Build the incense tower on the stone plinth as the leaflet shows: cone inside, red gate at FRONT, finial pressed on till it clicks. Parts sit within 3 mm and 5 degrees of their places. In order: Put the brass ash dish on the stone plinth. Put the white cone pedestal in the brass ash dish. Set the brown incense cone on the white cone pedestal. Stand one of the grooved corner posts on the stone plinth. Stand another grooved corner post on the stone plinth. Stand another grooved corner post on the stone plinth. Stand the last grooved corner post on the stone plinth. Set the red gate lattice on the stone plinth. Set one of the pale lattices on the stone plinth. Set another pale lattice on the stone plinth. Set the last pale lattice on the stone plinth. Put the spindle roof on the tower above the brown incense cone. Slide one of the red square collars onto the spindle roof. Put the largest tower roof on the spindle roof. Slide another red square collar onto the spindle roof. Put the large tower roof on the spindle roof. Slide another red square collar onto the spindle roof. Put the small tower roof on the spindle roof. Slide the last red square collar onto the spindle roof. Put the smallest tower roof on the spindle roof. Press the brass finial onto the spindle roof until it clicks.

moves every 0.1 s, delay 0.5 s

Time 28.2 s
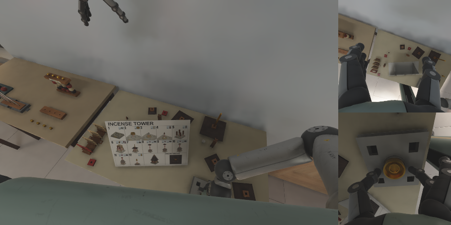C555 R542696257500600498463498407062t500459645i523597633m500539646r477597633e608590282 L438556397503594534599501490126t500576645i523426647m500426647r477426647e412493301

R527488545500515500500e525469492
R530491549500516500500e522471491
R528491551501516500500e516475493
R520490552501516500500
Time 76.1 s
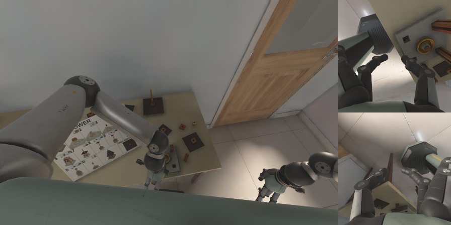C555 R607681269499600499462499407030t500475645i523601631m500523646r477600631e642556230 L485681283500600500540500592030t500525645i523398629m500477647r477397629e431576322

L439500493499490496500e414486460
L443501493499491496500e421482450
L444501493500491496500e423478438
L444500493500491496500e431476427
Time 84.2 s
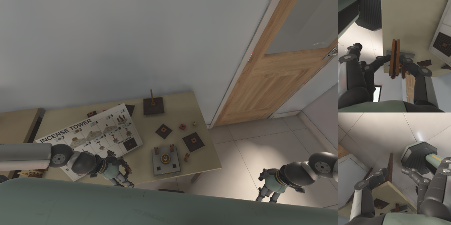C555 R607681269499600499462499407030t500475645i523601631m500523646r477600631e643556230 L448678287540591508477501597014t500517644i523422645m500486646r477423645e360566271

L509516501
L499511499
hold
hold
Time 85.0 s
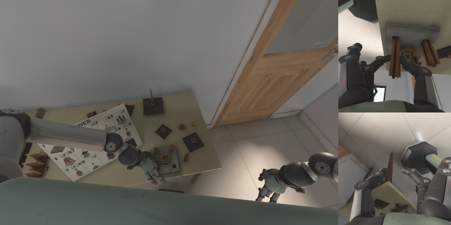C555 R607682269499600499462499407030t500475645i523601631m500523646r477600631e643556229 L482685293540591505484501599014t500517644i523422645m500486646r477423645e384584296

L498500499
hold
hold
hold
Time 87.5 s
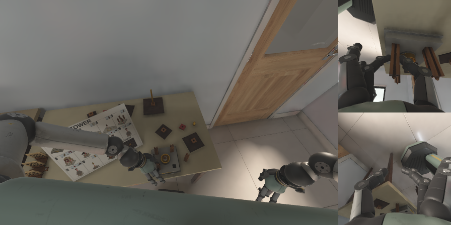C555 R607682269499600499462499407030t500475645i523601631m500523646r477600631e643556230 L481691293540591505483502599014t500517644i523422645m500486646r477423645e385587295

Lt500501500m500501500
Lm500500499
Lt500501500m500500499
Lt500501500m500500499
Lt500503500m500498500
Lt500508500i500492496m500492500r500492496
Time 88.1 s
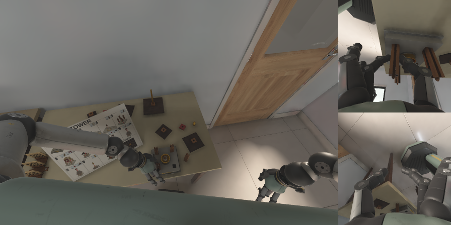C555 R607682269499600499462499407030t500475645i523601631m500523646r477600631e643556230 L481691293540591505483502599014t500517644i523422645m500485646r477423645e385587295

Lt500510500i500486492m500489501r500486492
Lt500507501i500484491m500492501r500486492
Li500485490r500487491
Li500488491r500488492
L499498499i500492493r500490493
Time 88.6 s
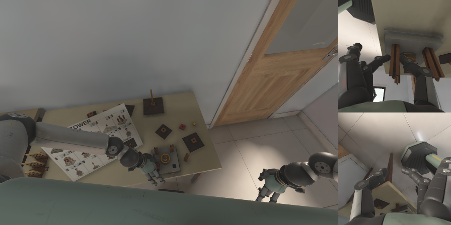C555 R607682269499600499462499407030t500475645i523601631m500523646r477600631e643556230 L481691293540591505483502599019t500520644i523422645m500483646r477423645e385587295

L499491499i500494495r500493495
L499482500r500497497
L499478499
L500476499r500499499
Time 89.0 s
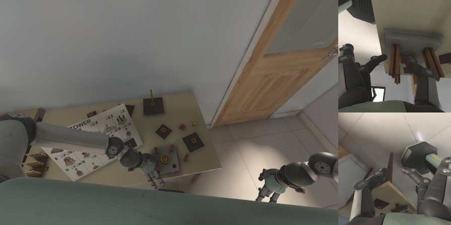C555 R607682269499600499462499407030t500475645i523601631m500523646r477600631e643556230 L481691293540591505483502599036t500528645i523407637m500474646r477409638e385587295

L499476499r500496497e497487505
L501477500500499501500r500496496e501487509
L512479503498494504500r500497498
L526481507496487507500
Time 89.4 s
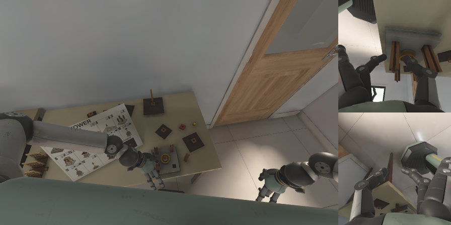C555 R607682269499600499462499407030t500475645i523601631m500523646r477600631e643556229 L481688293540591506483501599037t500528645i523398629m500474647r477398630e384586295

L537488512494482510500e563510541
L544495515493478511500e580512539
L549499516493474513500e593508535
L553499516492472514500e600501527
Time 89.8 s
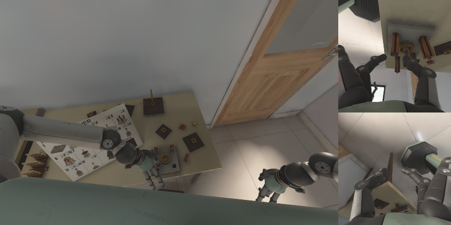C555 R607682269499600499462499407030t500475645i523601631m500523646r477600631e643556230 L482677293540591506483501598037t500528645i523397629m500474647r477398630e382580297

L552500515492472514500e599488518
L548503514493474514500e591477510
L536509511495480510500e571478502
L517515505497490505500e540488498
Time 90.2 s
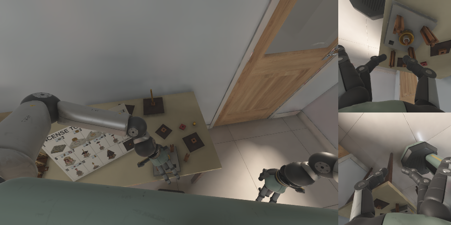C555 R607682269499600499462499407030t500475645i523601631m500523646r477600631e643556229 L496672298527596507459505591037t500528645i523397629m500474647r477398630e407583312

L502515501e514495499
L497508500
hold
hold
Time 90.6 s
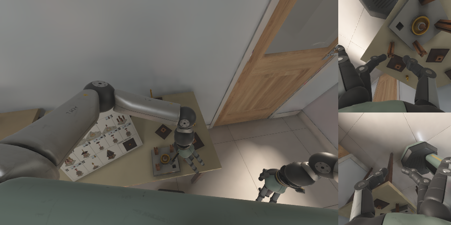C555 R607682269499600499462499407030t500475645i523601631m500523646r477600631e642556229 L518673305504600503425501567037t500528645i523397629m500474647r477398630e448579320

hold
hold
L500509499t500498500m500501500
L499520499501500499500t500494500m500505500
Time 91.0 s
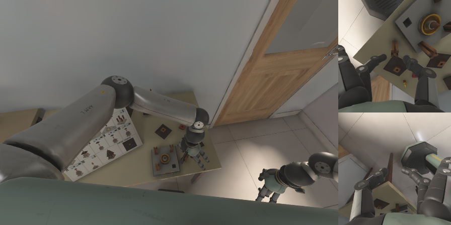C555 R606681269499600499462499407030t500475645i523601631m500523646r477600631e642556229 L522679307499600500420499560037t500528645i523397629m500474647r477398630e458575320

L498526499t500491500m500508500
L499527499t500489500m500511500
L500524499t500488500m500512500
L499518499t500494498i500501501m500508497r500500499
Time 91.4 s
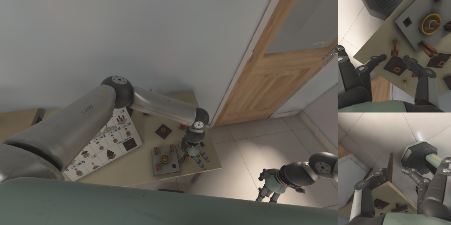C555 R606681269499600499462499407030t500475645i523601631m500523646r477600631e642556229 L522679307499600500420499560037t500528645i523397629m500474647r477398630e458575320

L499509499t500487495i500504503m500518492r500502502
Lt500481491i500506505m500528485r500505504
Lt500480490i500506505m500529485r500506505
L499500499t500480490i500506505r500507505
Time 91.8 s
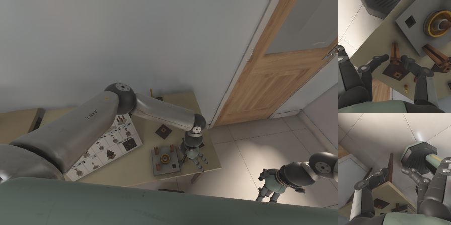C555 R607681269499600499462499407030t500475645i523601631m500523646r477600631e642556229 L522689307500600501420499560024t500521645i523397629m500480647r477398630e459581317

Lt500480491i500506505r500506505
Li500507505r500506504
Li500507505r500506504
hold
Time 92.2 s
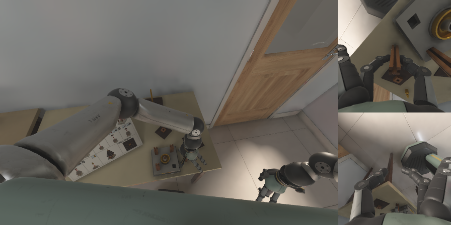C555 R606681269499600499462499407030t500475645i523601631m500523646r477600631e642556229 L522694307500600501420499560014t500517645i523401632m500485646r477401633e460584316

L499498499i500504503r500505503
L498488499500501500500
L496477498500504500500i500501500m500529485
L487475492500516499500e489480511
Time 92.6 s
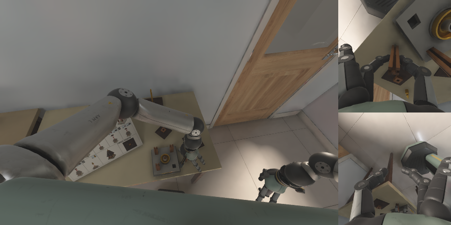C555 R606681269499600499462499407030t500475645i523601631m500523646r477600631e642556229 L522694307500600501420499560013t500516644i523407637m500485645r477409638e460584316

L477479486500528498500i500498499r500502501e482478512
L470483483500535498500e477479511
L468486482499537499500e478479510
L471492484499534499500r500502501
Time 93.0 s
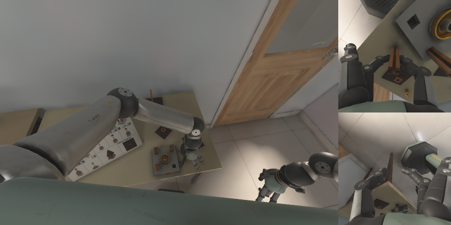C555 R606681269499600499462499407030t500475645i523601631m500523646r477600631e642556229 L522692306500600501420500560013t500516644i523412641m500485646r477414642e459583316

L476498487500529499500
L487507492500516499500
L495513497
L499510499
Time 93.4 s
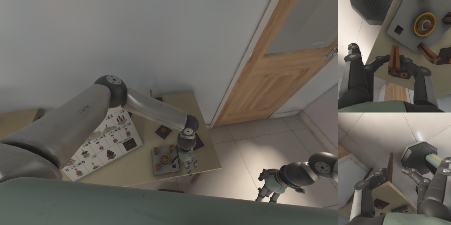C555 R606682269499600499462499407030t500475645i523601631m500523646r477600631e642556229 L514683302502600500447501585013t500516644i523415642m500485646r477416643e451574321

L499503499500500500500r500502501
hold
hold
L499501500
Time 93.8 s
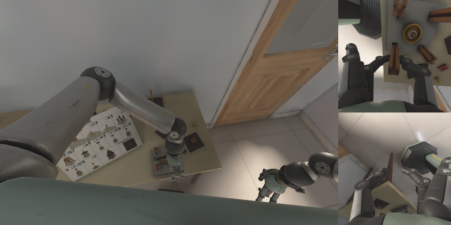C555 R607682269499600499462499407030t500475645i523601631m500523646r477600631e642556229 L505683297504600499485502599013t500516644i523413641m500485646r477418643e445570323

L499502500499501500500
L499502499
L499502499
L499502499
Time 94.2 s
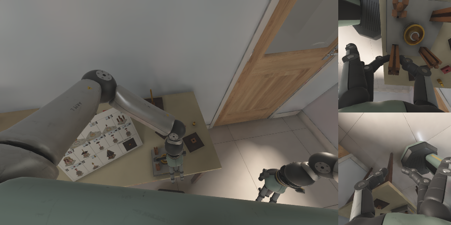C555 R607682269499600499462499407030t500475645i523601631m500523646r477600631e642556229 L504685296503600498486502599013t500516644i523413641m500485646r477419644e445572323

L499501499
L499501499
L499501499
L499501499
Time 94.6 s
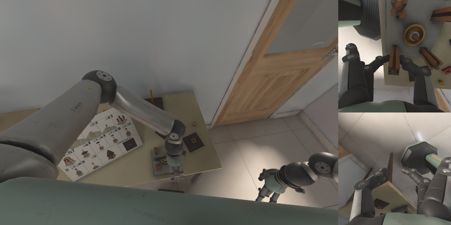C555 R607682269499600499462499407030t500475645i523601631m500523646r477600631e642556229 L504686297503600497486503599013t500516644i523413641m500485646r477419644e445573323

hold
hold
hold
L500504499
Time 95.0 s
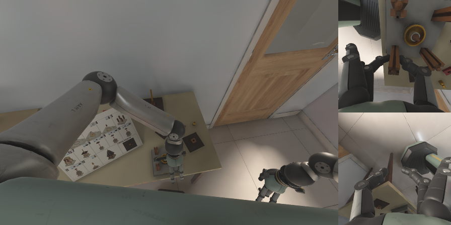C555 R607682269499600499462499407030t500475645i523601631m500523646r477600631e642556229 L504687297503600497486503599013t500516644i523413641m500485646r477419644e445573322

L500509499
L499510499
L499507499
L499504499501499500500
hold
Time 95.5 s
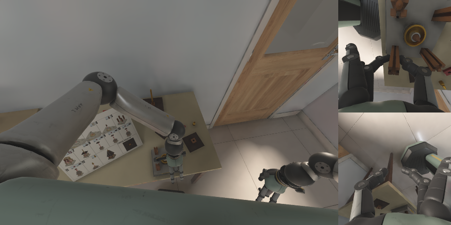C555 R607682269499600499462499407030t500475645i523601631m500523646r477600631e642556229 L504688297503600497486503599013t500516644i523413641m500485646r477419644e445574322

hold
hold
Lt500490496i500499500m500515494
Lt500501500m500501500
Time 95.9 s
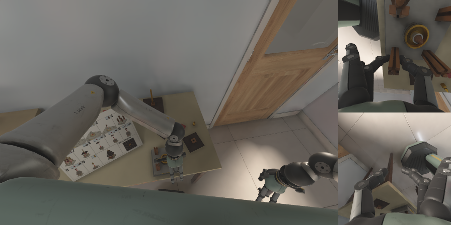C555 R607682269499600499462499407030t500475645i523601631m500523646r477600631e642556229 L504691296503600497486503599013t500516644i523413641m500485646r477419644e446576321

Lm500499500
hold
Lt500501500i500501501
Li500502502m500500499
Lt500505500i500500501m500496500r500499499
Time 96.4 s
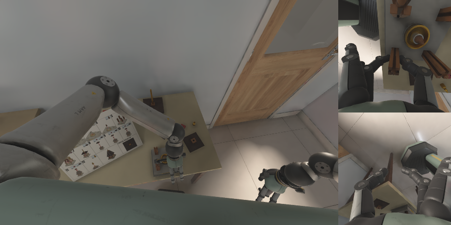C555 R607682269499600499462499407030t500475645i523601631m500523646r477600631e642556229 L504692296503600498485502599014t500516644i523413641m500485646r477419644e446577321

Lt500507500i500492494m500494500r500489493
Li500492494m500494501r500486492
Lt500504500i500488491r500487492
L499494499i500489491r500487491
L499485499
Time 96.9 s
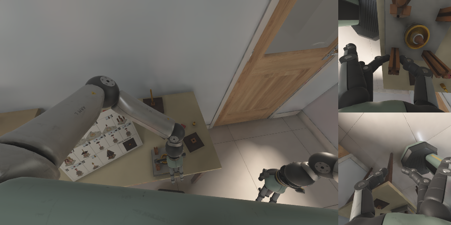C555 R607682269499600499462499407030t500475645i523601631m500523646r477600631e642556229 L504692296503600498485502599018t500518645i523412641m500483646r477419644e446577321

L499478500i500496497r500493494
L499476499
L499475499i500496497
L499474499i500496496e500481505
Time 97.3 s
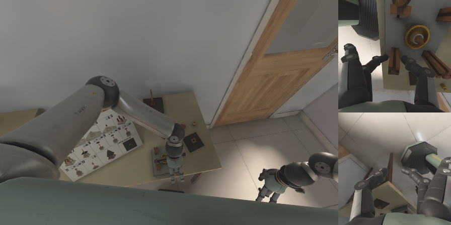C555 R607682269499600499462499407030t500475645i523601631m500523646r477600631e642556229 L504692296503600498485502599029t500524645i523409638m500477646r477407637e446577321

L489475498r500499499
L470481496i500497497
L453488494
L442495492499500500500
